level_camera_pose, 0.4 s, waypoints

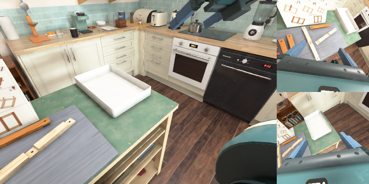R 140 64 382, -39 65 66, 88 6 47, 110. L -476 174 -23, 1 66 75, 97 -20 16, 110. Base. Head -28 37. Camera 1350, 0 60 80, 100 0 0
R535516346461565566588506547110 L381543244501566575597480516110 B500500500 E500500

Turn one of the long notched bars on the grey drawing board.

R535516345 B522456485
